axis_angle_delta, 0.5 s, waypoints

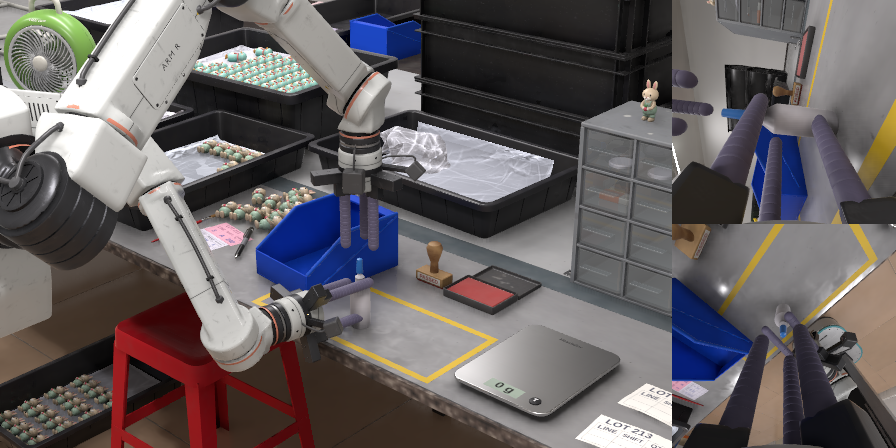R 668 -153 158, 0 0 -100, 0 -100 0, 36. L 668 -143 55, 99 -15 -2, -7 -36 -93, 56. Camera -526 -1281 909, 65 64 -40, 70 -72 -2

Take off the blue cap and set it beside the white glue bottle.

right position: 0.0 0.3 -0.1; rotation: 0.61 -0.79 -0.05 0.3
left position: 0.0 -0.1 0.0
